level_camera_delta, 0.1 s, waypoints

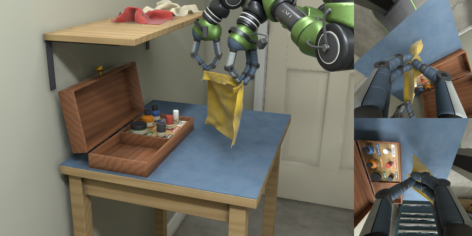R 92 314 1378, 0 100 1, 98 0 -21, 0, tips 0 -4 141, 12 5 144, -12 6 144. L 178 315 1222, -1 100 2, -87 0 -50, 0, tips 0 5 141, 12 -8 145, -12 -7 144. Base. Camera 559, 0 33 94, 100 0 0

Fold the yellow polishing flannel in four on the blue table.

R488530510499501500500t500517489i500486492m500485492 L495530514498500499500t500483490i500516492m500515492
